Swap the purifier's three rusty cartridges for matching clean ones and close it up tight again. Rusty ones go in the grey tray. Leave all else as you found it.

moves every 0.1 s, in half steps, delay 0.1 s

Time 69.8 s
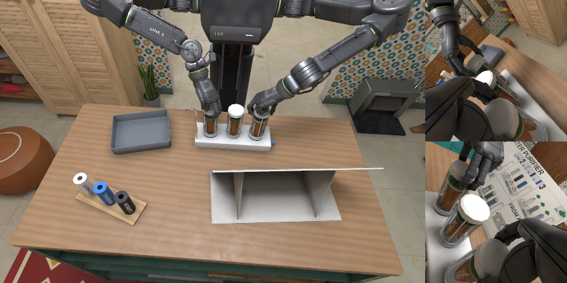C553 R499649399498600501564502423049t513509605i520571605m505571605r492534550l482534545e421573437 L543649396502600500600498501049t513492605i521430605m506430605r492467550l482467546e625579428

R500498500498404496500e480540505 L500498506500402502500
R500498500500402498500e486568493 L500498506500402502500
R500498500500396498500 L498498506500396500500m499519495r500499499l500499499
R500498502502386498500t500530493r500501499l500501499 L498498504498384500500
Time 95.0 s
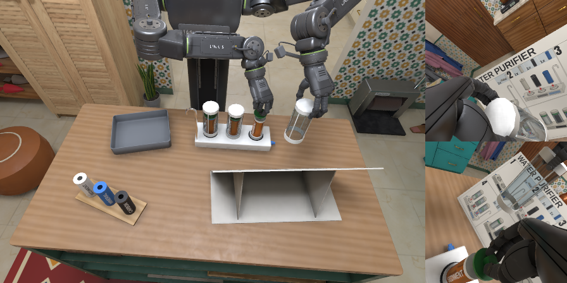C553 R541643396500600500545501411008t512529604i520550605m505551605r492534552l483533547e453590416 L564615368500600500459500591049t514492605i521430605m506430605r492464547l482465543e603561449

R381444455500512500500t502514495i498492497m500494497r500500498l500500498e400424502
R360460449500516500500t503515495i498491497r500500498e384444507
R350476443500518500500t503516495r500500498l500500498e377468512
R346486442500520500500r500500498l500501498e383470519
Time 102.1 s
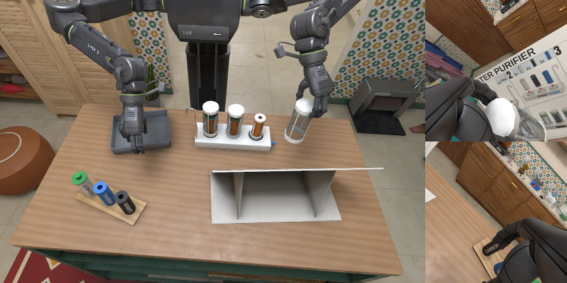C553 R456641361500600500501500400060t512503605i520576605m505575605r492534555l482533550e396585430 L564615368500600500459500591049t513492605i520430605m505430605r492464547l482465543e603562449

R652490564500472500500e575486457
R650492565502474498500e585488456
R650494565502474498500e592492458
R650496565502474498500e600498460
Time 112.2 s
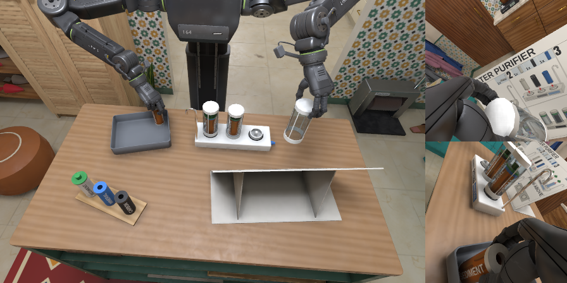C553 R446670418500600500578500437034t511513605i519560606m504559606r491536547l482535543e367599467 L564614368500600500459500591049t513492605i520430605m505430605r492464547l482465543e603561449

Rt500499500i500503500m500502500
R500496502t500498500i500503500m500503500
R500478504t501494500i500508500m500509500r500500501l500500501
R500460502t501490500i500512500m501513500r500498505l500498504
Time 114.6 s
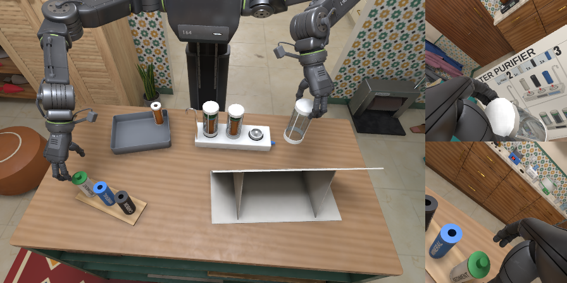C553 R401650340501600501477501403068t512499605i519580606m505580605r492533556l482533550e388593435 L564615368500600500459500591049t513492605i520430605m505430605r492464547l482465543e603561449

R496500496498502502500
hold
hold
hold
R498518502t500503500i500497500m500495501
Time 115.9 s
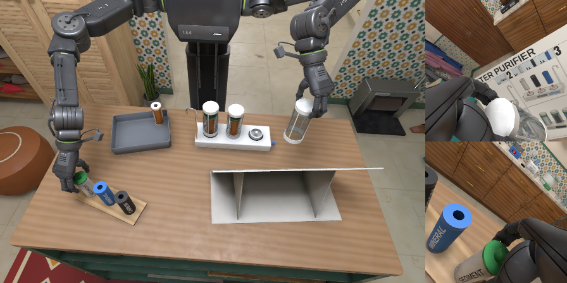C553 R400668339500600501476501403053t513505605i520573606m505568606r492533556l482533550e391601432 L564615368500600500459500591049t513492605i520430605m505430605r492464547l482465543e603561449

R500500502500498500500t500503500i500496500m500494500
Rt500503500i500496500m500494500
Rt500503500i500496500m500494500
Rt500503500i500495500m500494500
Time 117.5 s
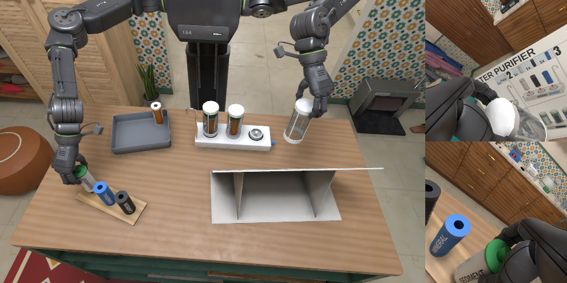C553 R404658341500600500479500402031t513514605i520558606m505556605r492533553l483533548e388594435 L564614368500600500459500591049t513492605i520430605m505430605r492464547l482465543e603561449

R628416554500486500500t503533489i498484494r500500498l500500498e498450506
R634418558500484500500m499484493r500500498l500500498
R638420559502482500500r500500498
R642422559502480500500r500500498l500500498
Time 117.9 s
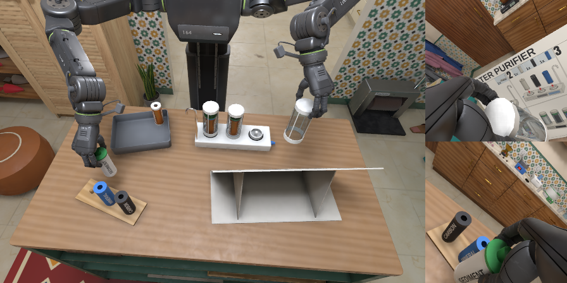C553 R425645349499600500486499401030t513514604i520558605m504555605r492533550l482533545e388587436 L564615368500600500459500591049t513492605i520430605m505430605r492464547l482465543e603561449

R644426559502480498500e531458482
R646430561502478498500e539458478
R646432561502476498500e548456473
R648436563502474500500t502532490i498483495r500501499l500501499e556458470
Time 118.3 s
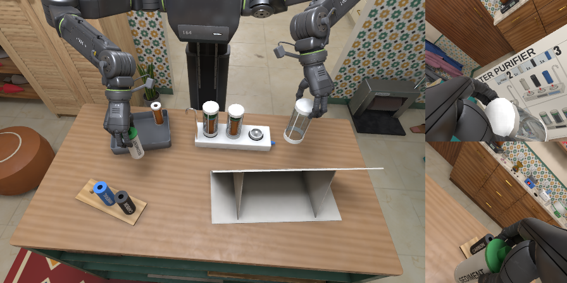C553 R448633358500600500498500400030t513515604i520558605m504555605r492533549l482533544e394580433 L564615368500600500459500591049t513492605i520430605m505430605r492464547l482465543e603561449

R648440563502474500500e564460468
R648444563500474500500e570462467
R648448563500474500500e580464467
R650454565500474498500r499501499l500501500e588466466
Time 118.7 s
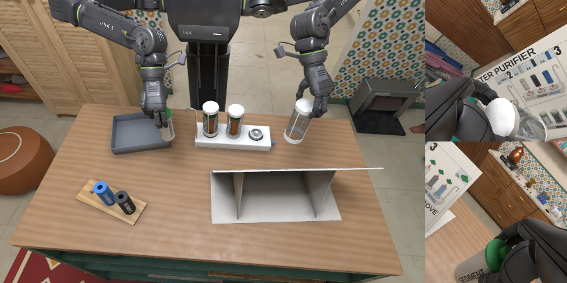C553 R472623368499600500512500401030t513515604i519558605m504555605r492534548l482534543e405573428 L564615368500600500459500591049t513492605i520430605m505430605r492464547l482465543e603561449

R652460564500474498500e594472468
R653468566502474498500e605458477
R655476566502476498500e615456483
R653488566500476500500m501483492r500501500e621466486
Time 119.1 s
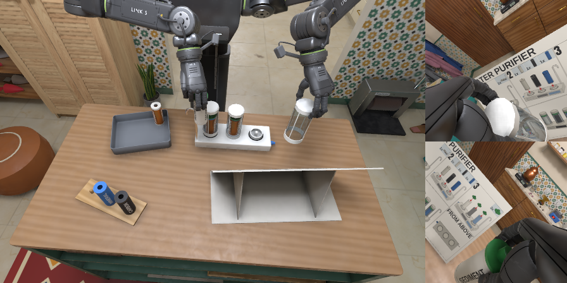C553 R498617378499600500526500404030t513515604i519558605m504555605r491535547l482535543e421566423 L564615368500600500459500591049t513492605i520430605m505430605r492464547l482465543e603561449

R652500564500478500500e623486486
R646520563500480498500e621506486
R636540558500484498500e615532485
R618562553500486498500e603560479
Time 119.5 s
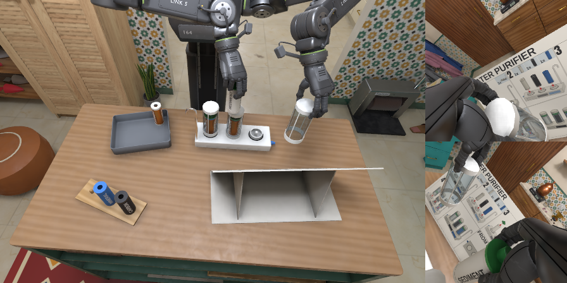C553 R523618388499600501538501407030t513514604i520558605m506556606r491536547l482535543e442565421 L564615368500600500459500591049t513492605i520430605m505430605r492464547l482465543e603561449

R599580544500490498500e587588476
R576598535500492498500e573596479
R556616527e551614481
R535616518e535610486
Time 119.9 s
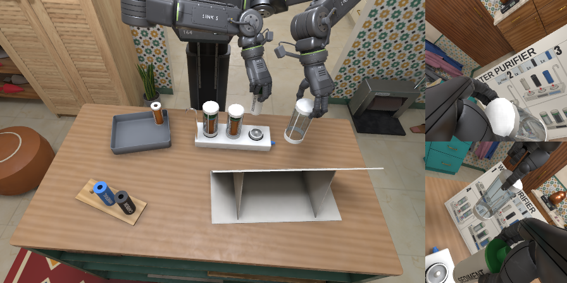C553 R539631395499600501543501410030t513514604i520558605m506556606r491536547l482535543e455579418 L564615368500600500459500591049t513492605i520430605m505430605r492464547l482465543e603561449

R519600511498498498500e517604489
R506572506e508576496 Le500504498
R500540504
hold
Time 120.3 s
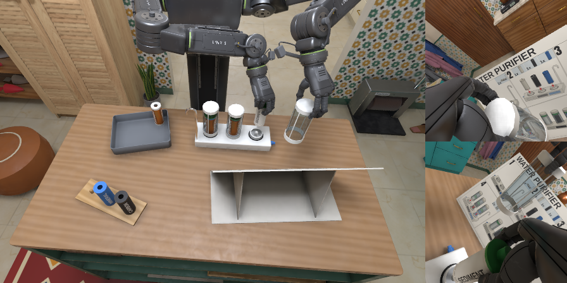C553 R543647397499600500544501410030t513514604i520558605m506556606r491536547l482535543e457593417 L564615368500600500459500591049t513492605i520430605m505430605r492464547l482465543e603561449

hold
hold
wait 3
R496498502
R494498502
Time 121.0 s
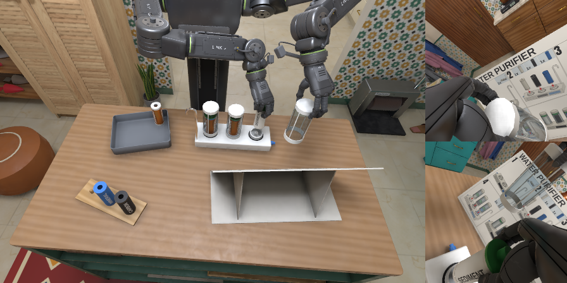C553 R543648397500600500544500410030t513514604i520558605m506556606r491536547l482535543e457593417 L564615368500600500459500591049t513492605i520430605m505430605r492464547l482465543e603561449

hold
R496498502
hold
hold
R496518496e500526498
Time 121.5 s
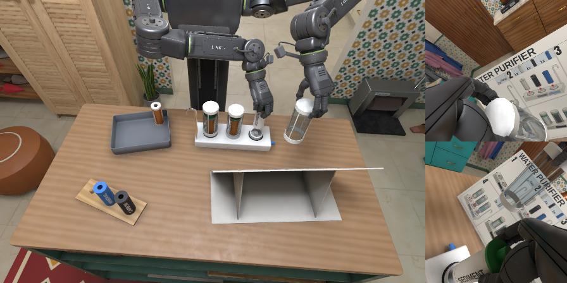C553 R543648397500600500544500410030t513514604i520558605m506556606r491536547l482535543e457593417 L564615368500600500459500591049t513492605i520430605m505430605r492464547l482465543e603561449

R493538490e498552500
R493552490e496560500 Le500502498
R496552494e496558502
R496550502e498556504
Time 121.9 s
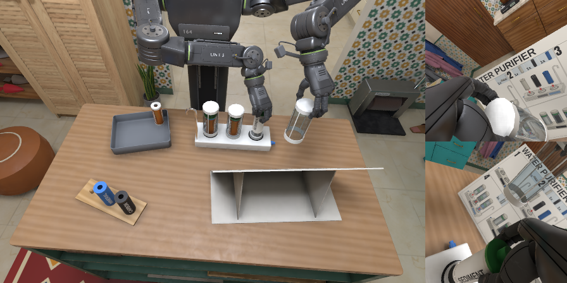C553 R542655395499600500544501410030t513514605i520558605m506556606r491536547l482535543e456601417 L564615368500600500459500591049t513492605i520430605m505430605r492464547l482465543e603561449

R498540504e502550506
R498526504e498528504
Re502518504
hold
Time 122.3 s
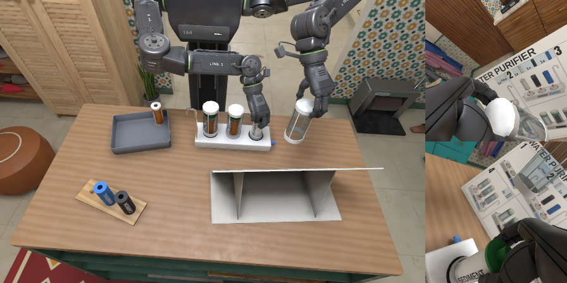C553 R542661395500600500544500410030t513514604i520558605m506556606r491536547l482535543e456607417 L564615368500600500459500591049t513492605i520430605m505430605r492464547l482465543e603561449

hold
hold
Rt503532490i498484495m498482491
Rt501517497i499492498m499490496
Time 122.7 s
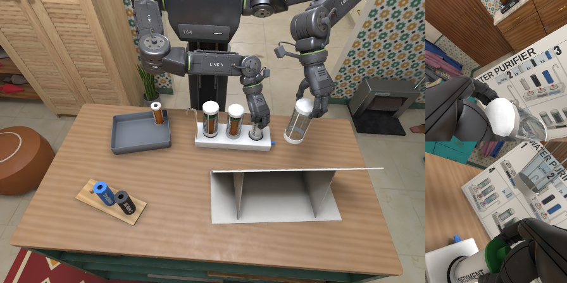C553 R542661395499600500544500410030t513514604i520558605m506556606r491536547l482535543e456608417 L564615368500600500459500591049t513492605i520430605m505430605r492464547l482465543e603561449

Rt499500500i500499500m501500500
Rt500499500i500501500m501501500
Rt500499500i500502500m501502500
R498500500500498500500t500499500i500502500m500502500
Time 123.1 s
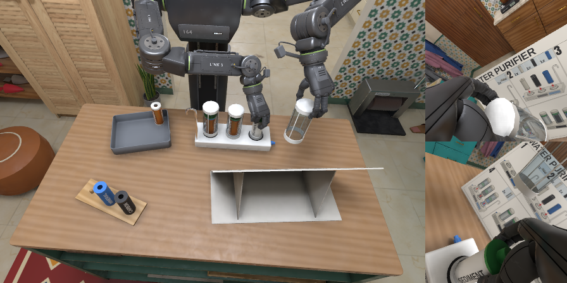C553 R542661395499600500544500410034t513512605i520560606m506557606r491536547l482535543e456608417 L564615368500600500459500591049t513492605i520430605m505430605r492464547l482465543e603561449

Rt500498500i500503500m500503500
R498488502t500494500i500508500m500511500r500500501l500500501
R498470504t500491500i500512500m500515500r500499505l501498504
R496444502t500488500i500516500m500518500l500499503
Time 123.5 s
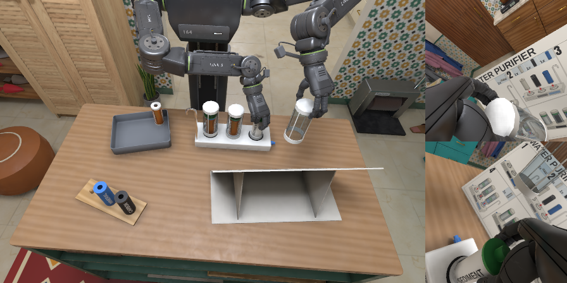C553 R542660395499600500545500411048t513507605i520567606m506567606r491535549l482534544e456607417 L564615368500600500459500591049t513492605i520430605m505430605r492464547l482465543e603561449

R494420502t500490500i500513500m499514500r500499503l501498503e492448493
R478404499t500495499m499508499r500500502l501499502e479420489
R452398497500498500500r500500502l501499502e451414489
R419402493500496500500e421394493 Le500498498
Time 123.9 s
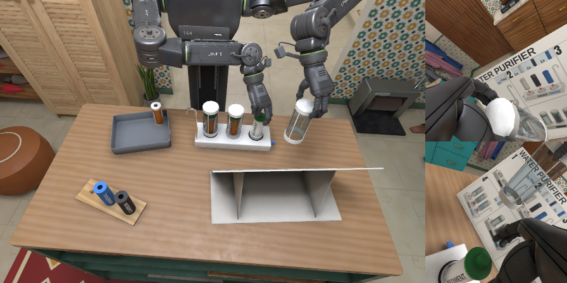C553 R540646395500600500545500411069t513498604i520580606m505580605r491534553l482532548e452597416 L564614368500600500459500591049t513492605i520430605m505430605r492464547l482465543e603561449

R391414489500494500500r500500502l500500501e392392501
R371428486502494500500l500500501e374410510 L491500513
R359438485502494500500l500500501e363440519 L480496529
R357452485502492500500t500500501l500500501e361470525 L460498559
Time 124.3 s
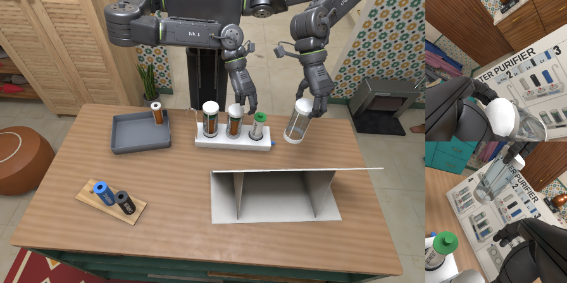C553 R521633392500600500548500412070t513498604i520580606m505580605r492534555l482532549e433582416 L563615370500600500459500591049t513492605i520430605m505430605r492464547l482465543e604561449

R361466485e364484533 L437498588
R377480488500494502500e386494533 L421502611
R401492490 L414506624
R433500494r500499501 L421512615
